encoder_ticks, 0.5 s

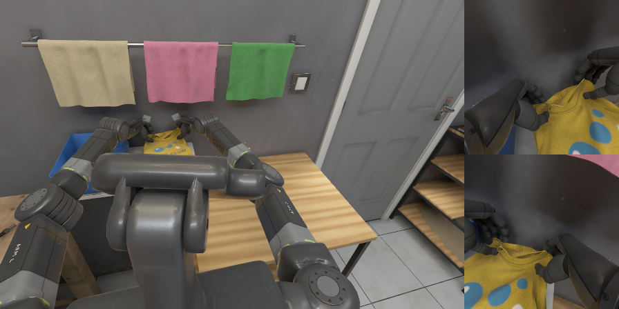R joints 89 7 -59 36 59 -42 30, 797 -43 201, 28 41 -87, 95 0 30, 12, tips 16 38 122, 21 66 125, 4 65 124, -12 64 122, -28 66 109. L joints 90 11 -65 39 65 -41 30, 797 66 203, 28 -41 -87, -95 0 -31, 18, tips 15 -33 123, 21 -66 125, 4 -66 125, -12 -63 121, -28 -65 109. Torso joints 235. Base. Camera -87 -13 731, 78 -24 -58, -25 -97 6
3059,2126,1372,2460,2716,1567,2390,12,16,38,122,21,66,125,4,65,124,-12,64,122,-28,66,109,3072,2171,1308,2486,2785,1583,2390,18,15,-33,123,21,-66,125,4,-66,125,-12,-63,121,-28,-65,109,235,0,0,2048

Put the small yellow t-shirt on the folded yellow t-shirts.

3061,2121,1374,2448,2719,1571,2381,17,16,32,124,21,65,125,4,64,125,-12,60,122,-28,62,109,3072,2168,1308,2482,2783,1588,2388,22,15,-29,124,21,-66,125,4,-65,125,-12,-62,121,-28,-64,109,235,0,0,2048
